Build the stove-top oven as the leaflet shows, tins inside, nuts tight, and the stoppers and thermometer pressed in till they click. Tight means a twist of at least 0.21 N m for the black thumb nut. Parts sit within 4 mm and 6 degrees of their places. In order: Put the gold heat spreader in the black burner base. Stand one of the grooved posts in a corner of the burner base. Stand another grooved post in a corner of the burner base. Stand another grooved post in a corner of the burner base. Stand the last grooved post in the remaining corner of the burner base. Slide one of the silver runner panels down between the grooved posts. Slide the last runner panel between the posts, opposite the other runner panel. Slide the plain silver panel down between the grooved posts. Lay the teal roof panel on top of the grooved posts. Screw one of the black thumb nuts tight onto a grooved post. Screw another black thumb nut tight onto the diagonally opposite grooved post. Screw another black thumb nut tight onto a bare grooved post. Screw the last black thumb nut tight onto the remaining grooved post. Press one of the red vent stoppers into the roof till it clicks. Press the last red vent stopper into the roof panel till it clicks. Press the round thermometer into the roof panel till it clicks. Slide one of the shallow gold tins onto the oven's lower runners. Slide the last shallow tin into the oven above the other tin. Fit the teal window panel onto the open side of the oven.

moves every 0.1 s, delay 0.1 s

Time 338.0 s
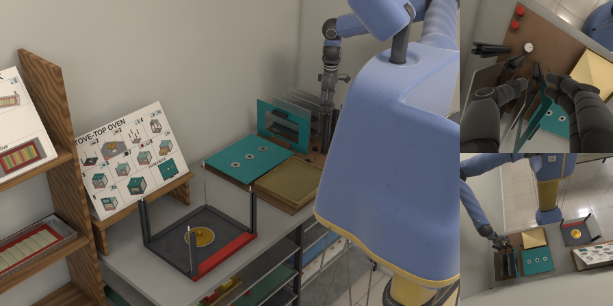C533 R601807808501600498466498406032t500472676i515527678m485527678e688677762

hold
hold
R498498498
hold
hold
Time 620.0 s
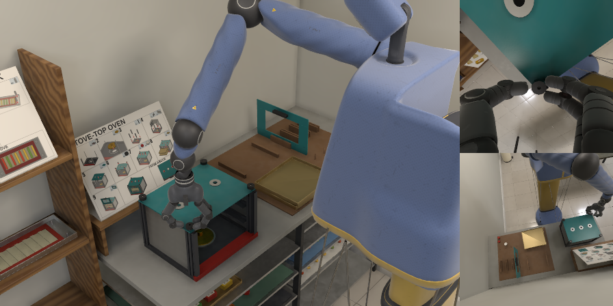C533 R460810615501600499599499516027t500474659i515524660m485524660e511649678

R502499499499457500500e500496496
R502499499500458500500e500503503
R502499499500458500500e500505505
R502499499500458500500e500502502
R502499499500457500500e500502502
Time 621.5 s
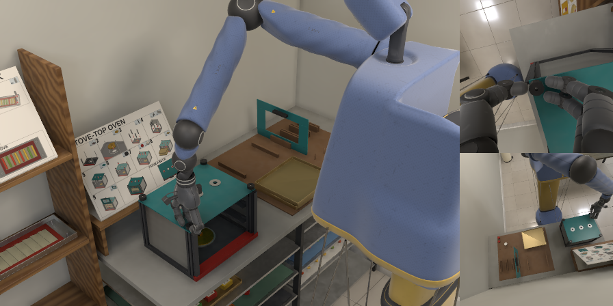C533 R461811615501600499450501586027t500474659i515524660m485524660e511652681

hold
R502499499t500503500i500498500m500498500e500506503
R502499499500503500500t500505500i500495500m500495500e501509508
R502499499500515500500t500505500e501514511
R501499499500529500500t500504500i500495500m500495500
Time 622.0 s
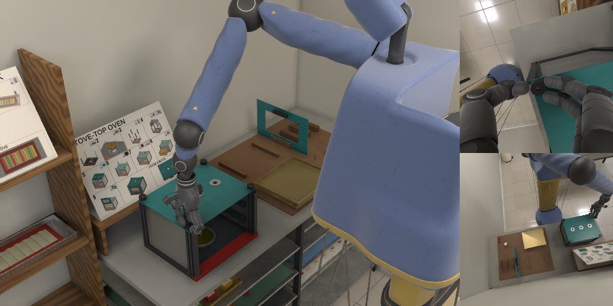C533 R461811614501600499453501588021t500478659i515521660m485521660e512654682

R500499499500542500500t500498500i500500501m500499500
R500499499501550500500t500505496i500495497m500495497
R500499499501553499500t500512492i500489494m500490494
R500499499500554500500t500518489i500485491m500485492
R500499499500554500500t500516491i500485492
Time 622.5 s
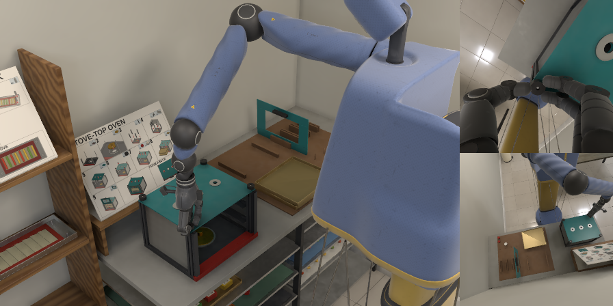C533 R461811614502600499532500595017t500480657i515520660m485519659e512665690

R500499499500554500500t500517491i500484492m500485493
R500499499500553500500
R500499500501552500500
R500499500501552500500i500483491e503522509
R500499500500551500500
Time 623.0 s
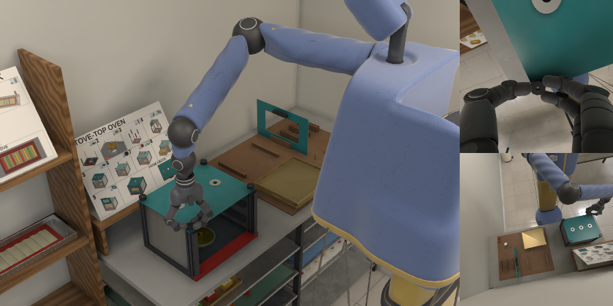C533 R460811615501600499596499528016t500480658i515520660m485519660e514679697

R501499500500551500500
R501499500500551500500
R501499500500552500500
R502499500500552500500e503519506
R502499499501551500500
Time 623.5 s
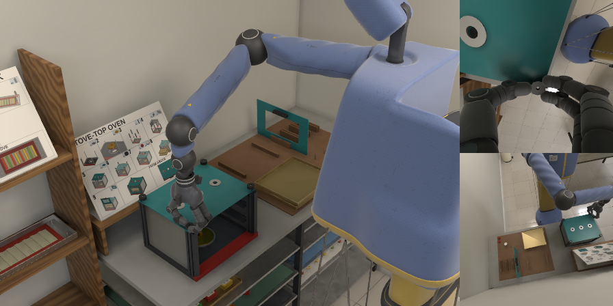C533 R460811615501600498579498439016t500481658i515519660m485519660e516691701

R502499499501551500500
R502499499500551500500
R502499499500551500500
R502499499501551500500
R502499498501550500500e502515500
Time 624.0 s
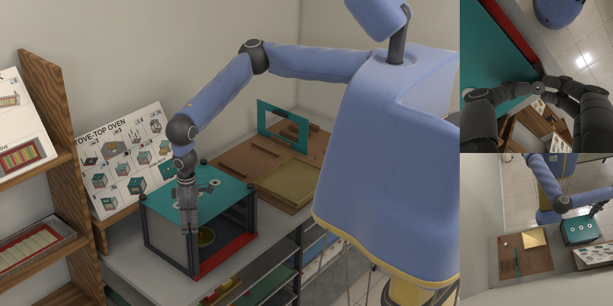C533 R461811616501600498499498400016t500480658i515519661m485519660e518700704

R502499498501548500500e500503499
R502499498500546500500
R502499497500545500500e499493500
R502499497500545499500e497491497
R502499497501545499500
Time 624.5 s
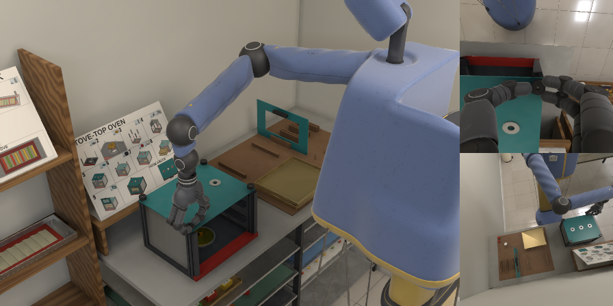C533 R461811615500600499424499435016t500480658i515519660m485519660e519703704

R501499497500545500500
R501499497500545500500e500502500
R501499497500542500500e495478496
R501499497500536499500e493466494
R501499497500522499500e496475496
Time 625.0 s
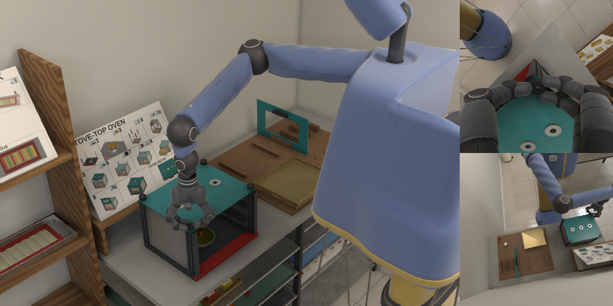C533 R462811615500600499400500508016t500481658i515519660m485519660e518700703

hold
hold
hold
Rt500508496i500491495m500492496
R501498498t500500499i500499500m500499500e498494498
Rt500498500i500501500m500501500e497489498
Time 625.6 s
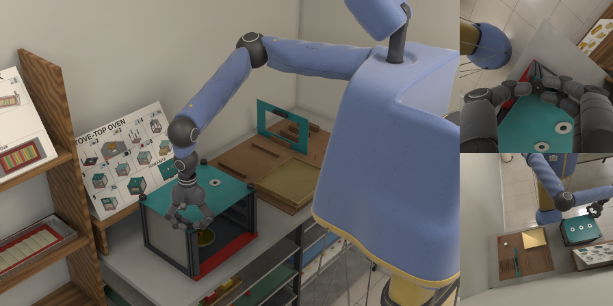C533 R462811615500600499402500521016t500480658i515519660m485519660e517694702

Rt500497500i500503500m500503500
Rt500496500i500504500m500504500
Ri500504500m500504500
Rm500503500
hold
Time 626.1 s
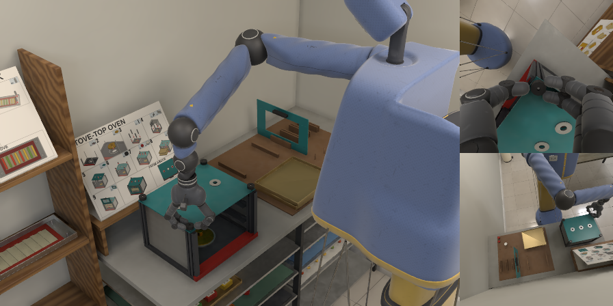C533 R462811614501600499402501520025t500476658i515523661m485523661e516691701

Ri500500499m500500499
Rt500499501e499493499
R501498499500492500500
R501497500500478500500e499484499
R500497500500464500500
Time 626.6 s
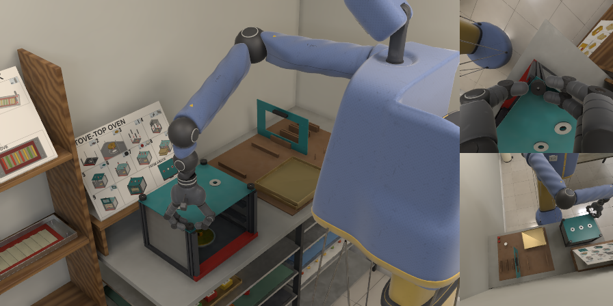C533 R462811615501600499401501516027t500475658i515524660m485524660e516688700

R500497500500455500500e498479495
R500498500500452500500
R501499500500453500500e499488497
R500499500499455500500
R500499500499454500500
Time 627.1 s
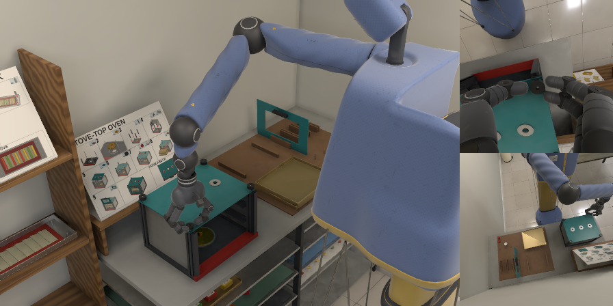C533 R462810615501600500417500444027t500474659i515524660m485524660e515679698

R500499501500451501500
R500498500500449501500e498478491
R500499500500449500500
R499498499500448500500e497477487
R499499499500447500500
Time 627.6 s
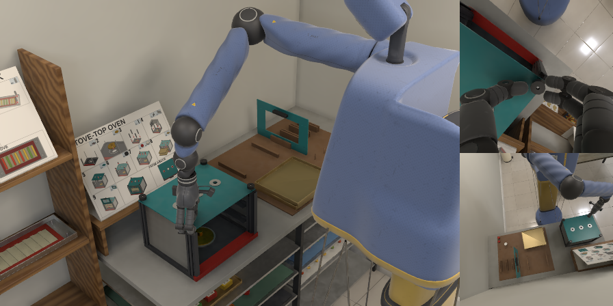C533 R461810615500600499491499400027t500474659i515524660m485524660e514669694

R499499499500447500500e497476484
R499499498500447500500
R499498498500446500500e497476481
R500498499499446500500
R500498499499446500500e498476479
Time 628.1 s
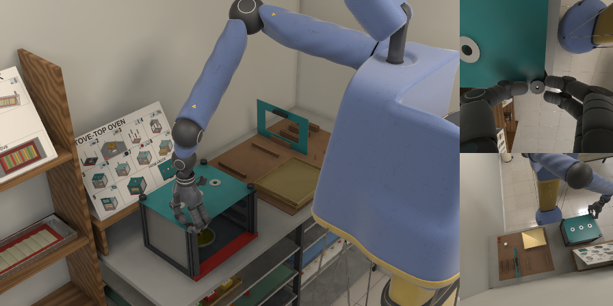C533 R460811615501600499577499436027t500474659i515524660m485524660e512656684

R501499499500446500500
R501499498500447501500
R501499498499450501500e499490489
R501499498499454500500e500502502
R501499499500456500500e499503500
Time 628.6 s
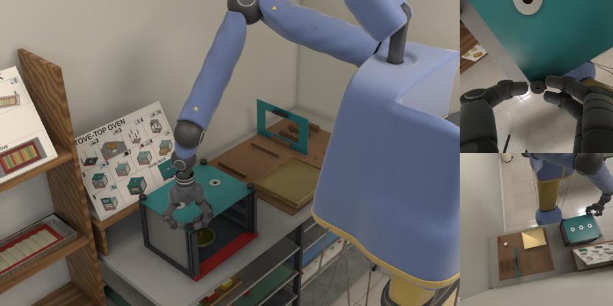C533 R460811614501600499596499526027t500474659i515524660m485524660e511645674

R502499499500457500500e500503503
R502498498500457500500e500502502
R502499498500457500500e500505505
R502499499500456500500e500500500
R502499499500457500500e500502502
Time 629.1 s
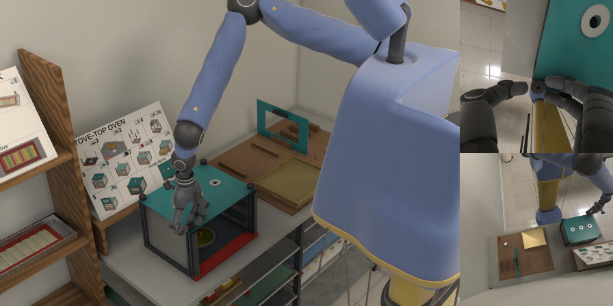C533 R461810614501600499549500587027t500474659i515524660m485524660e511646674

R502500499500457501500
R502500500500457501500e500503502
R502500500500458500500e500510510
R501500500500460500500e501519520
R501501500500470500500e500520517
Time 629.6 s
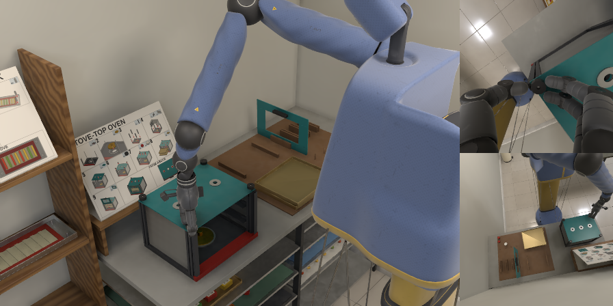C533 R461811614501600500474501596027t500474659i515524660m485524660e511647675

R501500499500485500500
hold
hold
hold
hold
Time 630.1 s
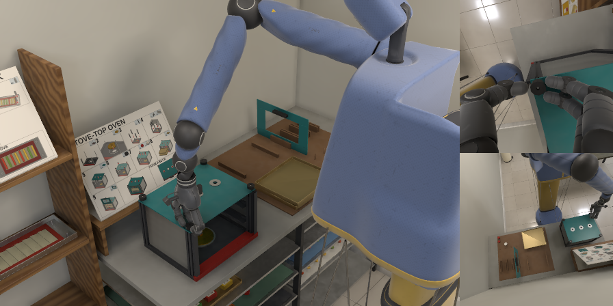C533 R461811614501600499448501586027t500474659i515524660m485524660e511651679

R501499500t500504500i500496500m500496500
Rt500505500i500495500m500490500e501506507
R502499499i500495500m500496500e501510509
Rt500503500i500499500m500499500e501508508
Rt500501498i500498498m500497498
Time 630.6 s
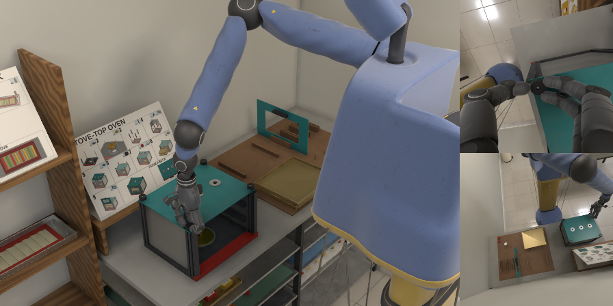C533 R461811614501600499449501586019t500478659i515521660m485519660e512653681

Rt500508495i500492496m500491496
R501499499500503500500t500512492i500488494m500488494
R501499498500515500500t500513493i500487494m500487494
R501499498500529500500t500513492i500486493m500486493
R500499498500542500500t500515491i500485492m500484492
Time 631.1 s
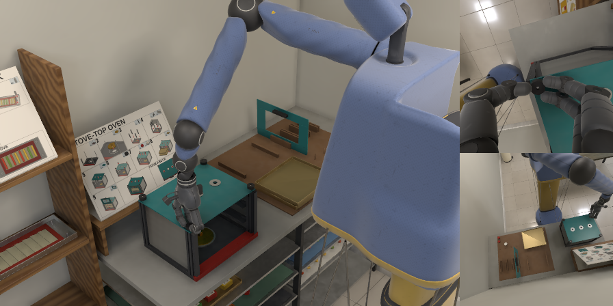C533 R461811614501600500456501590017t500480657i515520660m485519660e512654682

R500499498500550500500
R500499498500554500500
R500499499500555500500
R500499499500555500500e503526515
R500499499500554500500
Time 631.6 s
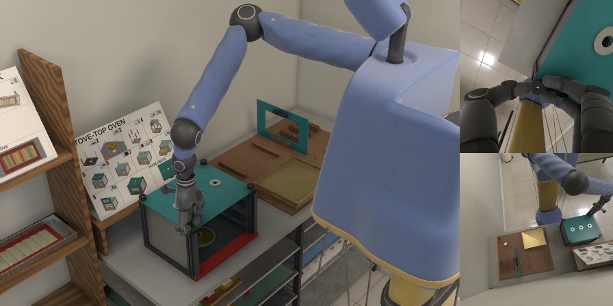C533 R461811614501600499540500592016t500480657i515520660m485519660e513667691

R500499499500554500500
R501499500500555500500
R501499500500554500500
R501499500500553500500
R501499500500552500500
